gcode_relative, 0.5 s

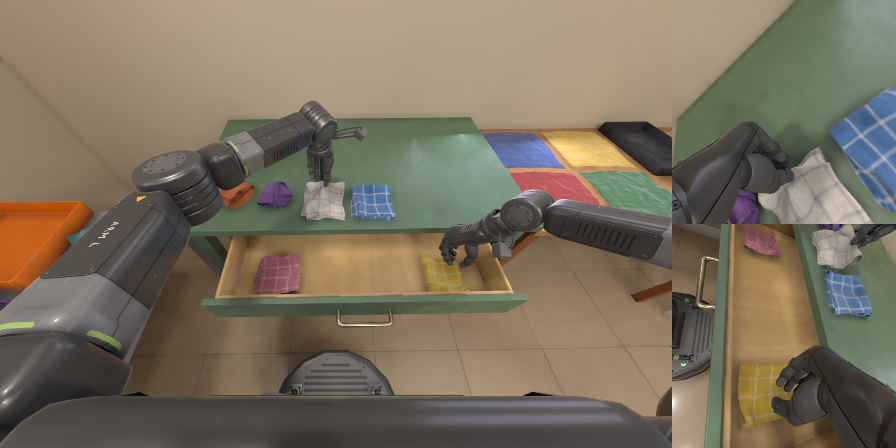R 373 -327 852, -22 -22 -95, 55 78 -31, 14, tips 15 32 124, 21 61 125, 4 61 125, -13 62 122, -28 63 109. L 617 27 921, -26 1 -97, -96 -1 26, 0, tips 13 -38 126, 20 -51 126, 3 -53 127, -13 -47 122, -28 -49 109. Base. Head 0 52. Camera 75 -3 1417, 60 0 -80, 0 -100 0

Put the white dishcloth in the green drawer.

T1 G91 G1 X3.9 Y5.6 Z16.1 A0.8 B-0.7 C-3.4 S21.9
T1 M100 (thumb) 0.0 -4.0 0.0
T1 M100 (index) 0.0 4.2 0.0
T1 M100 (middle) -0.4 3.7 0.0
T1 M100 (ring) 0.0 3.9 0.0
T1 M100 (little) 0.1 5.0 0.0
T2 G91 G1 X-11.7 Y-0.3 Z32.2 A-0.4 B0.1 C0.0 S0.0
